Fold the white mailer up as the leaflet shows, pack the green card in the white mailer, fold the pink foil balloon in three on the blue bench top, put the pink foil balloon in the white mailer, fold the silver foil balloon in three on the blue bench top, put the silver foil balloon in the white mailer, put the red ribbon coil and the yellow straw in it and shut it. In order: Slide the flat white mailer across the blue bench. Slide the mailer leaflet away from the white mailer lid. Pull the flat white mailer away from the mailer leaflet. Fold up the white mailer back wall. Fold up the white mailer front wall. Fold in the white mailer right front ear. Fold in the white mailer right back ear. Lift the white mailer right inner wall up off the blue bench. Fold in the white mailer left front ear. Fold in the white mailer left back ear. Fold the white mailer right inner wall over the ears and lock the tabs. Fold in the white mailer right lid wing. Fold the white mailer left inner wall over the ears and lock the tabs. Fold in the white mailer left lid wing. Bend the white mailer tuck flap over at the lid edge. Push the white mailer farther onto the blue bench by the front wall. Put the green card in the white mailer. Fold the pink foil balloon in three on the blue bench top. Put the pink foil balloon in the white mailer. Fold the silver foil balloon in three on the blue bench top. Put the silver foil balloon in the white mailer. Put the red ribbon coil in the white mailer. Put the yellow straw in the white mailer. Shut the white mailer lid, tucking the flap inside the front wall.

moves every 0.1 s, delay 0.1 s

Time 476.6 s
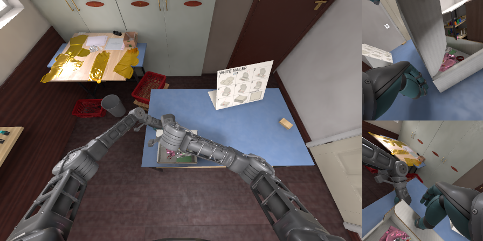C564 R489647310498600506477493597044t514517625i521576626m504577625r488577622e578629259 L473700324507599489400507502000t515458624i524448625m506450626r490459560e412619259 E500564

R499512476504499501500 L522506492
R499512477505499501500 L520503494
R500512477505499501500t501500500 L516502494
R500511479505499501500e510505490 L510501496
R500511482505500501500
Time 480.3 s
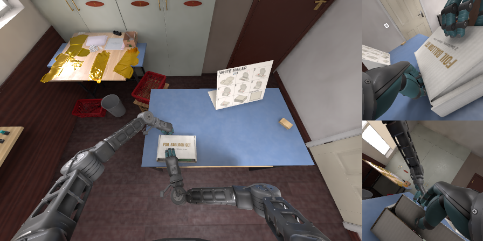C564 R489686282485579559480439577042t515519624i521576626m504577625r488577622e590642233 L484703321507599490400507501000t515458624i523449625m506450626r490459560e416622259 E500564

R500506503482500495500e499498506
R499504501483500496500e498498508
R499504499483500496500t499503500
R499506494483500495500
R499508491483500495500t500503500m500499500
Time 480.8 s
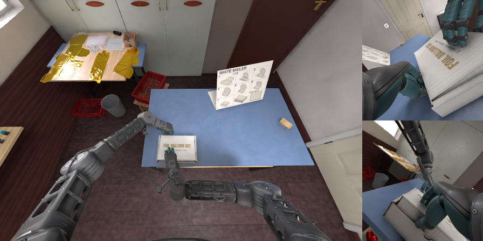C564 R489689280492595531477468592043t514518624i521577626m504578625r488577622e589641236 L484703321507599490400507501000t515458624i523448625m506450626r490459560e416622259 E500564

R498512492485499497500m500498500
R499514496489499498500t501498500m500497500
R500511498494500498500t501497500
Rt501497500
Rm500497500
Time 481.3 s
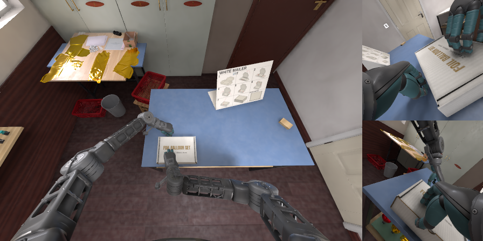C564 R488694278497599513475487596044t514518624i521577626m504578625r488577622e587642236 L484703321507599489400507501000t515458624i524448625m506450626r490459560e416622258 E500564

hold
Rm500496500
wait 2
Rm501495500
hold
Ri500499499
hold
Rm500495500 L500501498
Ri500501500
Ri500501501
R501497497 L497497503
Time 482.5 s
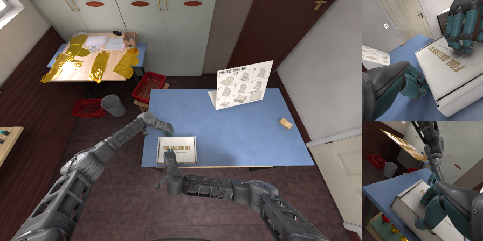C564 R488694278497599513475487596044t515517624i521576625m504577625r488577622e587642236 L484703320507599490400507501000t515458624i524448625m506450626r490459560e416622258 E500564

R501486497m500494500e502497505 L491491509e497492506
R506478500499500500500t500488500i500512500m500512500r500512500 L481484511
R515479504t500482500i500518500m500518501r500516500 L470477509
R528486504499500500500m500518500r500515500 L464475504
R540492504m500511500r500508499 L462475502
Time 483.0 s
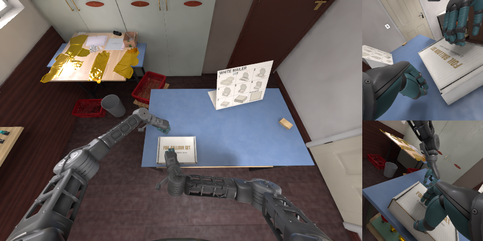C564 R492687277497599512475488596061t515508625i521587626m504583626r488586622e590640237 L477696324507599490400507501000t515458624i524448625m506450626r490459560e411618259 E500564

R547496507499499500500e544481497 L462474503
R548497508498499499500e545477498 L462473503
R547497508r500501500e543476495 L465478494501498501500t500499499i500499500m500499499
R546498506499499500500e541474491 L472487478503495501500t500511501i502489502m501488501r500501502
R547498506499499500500e540471490 L477495464504493501500t500519500i501478501m501479501r500501505
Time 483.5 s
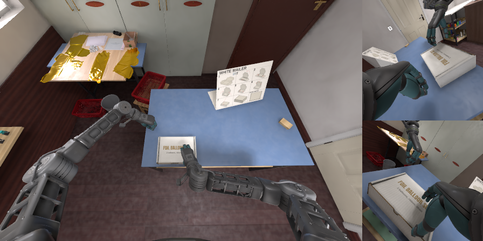C564 R515684281498600509474491596080t514499624i521594626m504594626r488594621e612630235 L457683324507599491400507500000t515458624i524448625m506449626r490459560e396611254 E500564

R548497506498500499500e538469489 L479497460504492501500t500527500i500481500m500478500r500501505
R547496507498500499500e535467488 L479495461504492501500i499485499m500483499
R547497508e533465487 L479495462504492501500i499491499m500489499
R547498507499499500500 L484497470503494500500
R548497507499499499500 L493499485
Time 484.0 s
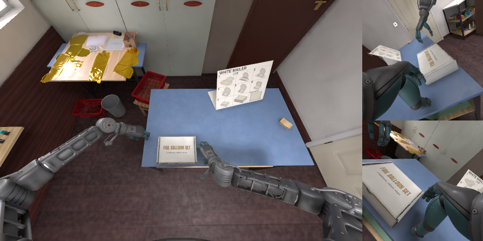C564 R540682284498600507473493596080t515499624i521594626m504594626r488595621e632613230 L445680305505600499401505486046t515484624i524424625m506423625r490460566e376602232 E500564

R537497506499499499500
R518499503 L501500501500500500500
hold
hold
hold
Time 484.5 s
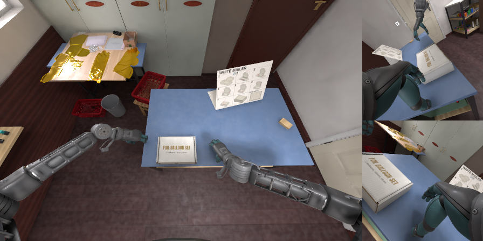C564 R555681287499600505472495596080t515499624i521594626m504594626r488595621e641602225 L443680301505600501402505484050t515486624i524421625m507420625r490460566e373600228 E500564

hold
hold
R500500500 L500500501
hold
hold
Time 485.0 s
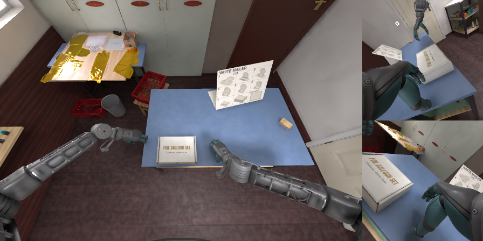C564 R555681287499600505472495596080t515499624i521594626m504594626r488595621e641602225 L443680301505600501401505484050t515486624i524421625m507420625r490460566e374600228 E500564

hold
hold
hold
hold
hold
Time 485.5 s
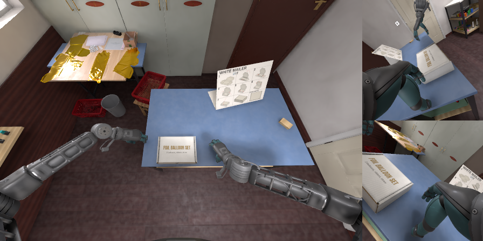C564 R555681287499600505472495596080t515499624i521594626m504594626r488595621e641602225 L443680301505600501401505484050t515486624i524421625m507420625r490460566e374600228 E500564

hold
hold
hold
hold
hold
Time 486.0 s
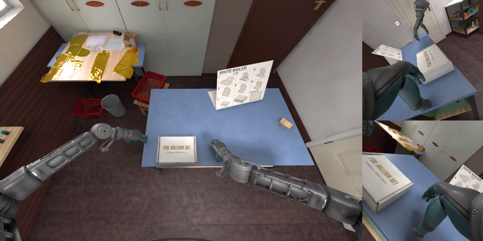C564 R555681287499600505472495596080t515499624i521594626m504594626r488595621e641602225 L443680301505600501401505484050t515486624i524421625m507420625r490460566e374600228 E500564

done
